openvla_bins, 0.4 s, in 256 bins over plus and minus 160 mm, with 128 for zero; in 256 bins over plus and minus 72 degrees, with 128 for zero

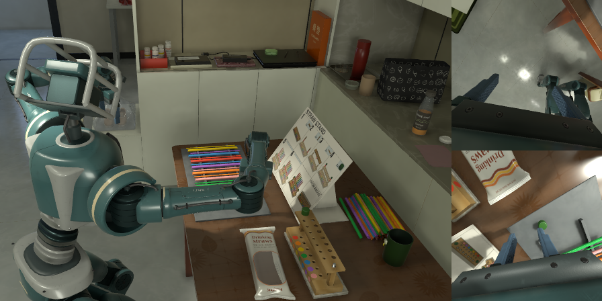R 100 146 1497, -4 85 52, -99 -10 9, 43. L -473 -144 1723, -5 85 52, 67 41 -62, 110. Base. Camera 1766, 4 -85 -52

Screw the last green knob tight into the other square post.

99 141 157 129 103 112 87 128 128 128 128 128 128 255 128 128 128
